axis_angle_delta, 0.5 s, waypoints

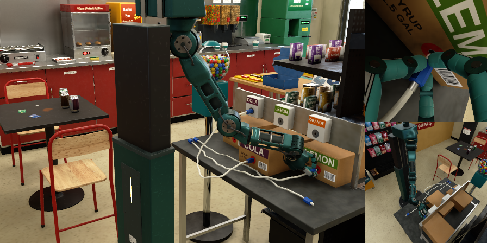R 543 -298 54, 80 -21 -56, 5 -91 41, 12, tips 0 -8 146, 10 6 149, -21 12 153. Base. Camera -854 -1047 739, 63 71 -31, 75 -66 0

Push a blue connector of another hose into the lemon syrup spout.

position: 1.6 -0.3 0.1; rotation: 0.26 -0.93 -0.26 0.1; gripper: 2.0; thumb: 0.0 2.4 -1.8; index: 0.0 0.0 0.0; middle: 4.5 -2.5 -3.9
base: 0.0 0.0 0.0
